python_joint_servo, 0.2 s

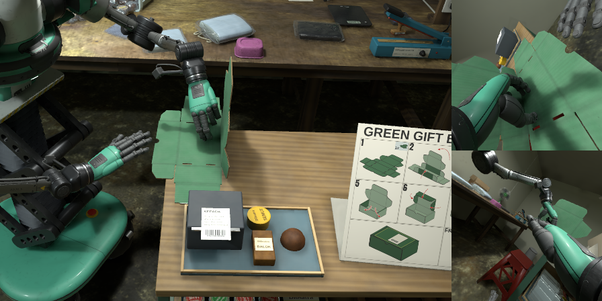R joints 54 60 -94 114 48 19 -1, 383 -15 756, 29 63 -72, 30 65 70, 29, tips 56 104 74, 27 142 99, 4 153 102, -18 145 98, -40 122 85. L joints 42 41 -35 108 54 -65 -29, 554 136 839, 32 11 -94, -45 89 -4, 49, tips 16 -15 124, 24 -78 126, 6 -79 125, -10 -40 66, -22 -39 60. Torso joints 204. Base. Camera 976 -828 1639, -27 72 -64, 92 39 6
right.servo_j([0.939, 1.048, -1.639, 1.987, 0.836, 0.332, -0.010])
right.gripper.move(0.029)
right.move_thumb(0.056, 0.104, 0.074)
right.move_index(0.027, 0.142, 0.099)
right.move_middle(0.004, 0.153, 0.102)
right.move_ring(-0.018, 0.145, 0.098)
right.move_little(-0.040, 0.122, 0.085)
left.servo_j([0.739, 0.723, -0.609, 1.890, 0.942, -1.131, -0.510])
left.gripper.move(0.049)
left.move_thumb(0.016, -0.015, 0.124)
left.move_index(0.024, -0.078, 0.126)
left.move_middle(0.006, -0.079, 0.125)
left.move_ring(-0.010, -0.040, 0.066)
left.move_little(-0.022, -0.039, 0.060)
torso.move(0.204)
base.move(0.000, 0.000, 0.000)

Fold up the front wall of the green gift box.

right.servo_j([0.768, 1.026, -1.496, 1.965, 0.774, 0.302, -0.019])
right.gripper.move(0.028)
right.move_index(0.027, 0.144, 0.095)
right.move_middle(0.004, 0.153, 0.103)
right.move_ring(-0.018, 0.145, 0.097)
right.move_little(-0.039, 0.122, 0.086)
left.servo_j([0.742, 0.711, -0.633, 1.861, 0.923, -1.139, -0.516])
left.gripper.move(0.054)
left.move_thumb(0.016, -0.014, 0.124)
left.move_index(0.027, -0.086, 0.126)
left.move_ring(-0.010, -0.040, 0.067)
left.move_little(-0.021, -0.039, 0.059)
